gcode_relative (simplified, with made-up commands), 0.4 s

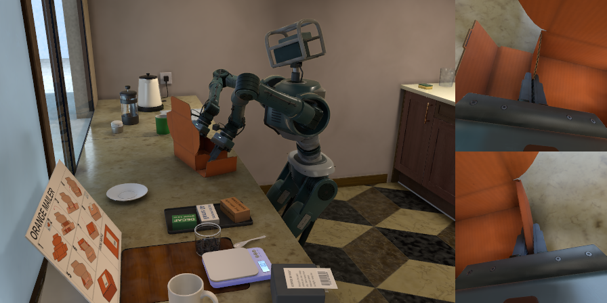R 493 -129 34, 58 18 -79, 30 -95 0, 10. L 426 90 36, 60 18 -78, 29 -96 0, 2. Base. Camera 704 1746 692, -20 -92 -34, -98 21 0

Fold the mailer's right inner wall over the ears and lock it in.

T1 G91 G1 X-0.3 Y-0.1 Z-1.6 A0.0 B0.0 C0.0 S9.2
T2 G91 G1 X0.0 Y0.0 Z0.0 A0.0 B0.0 C0.0 S0.0
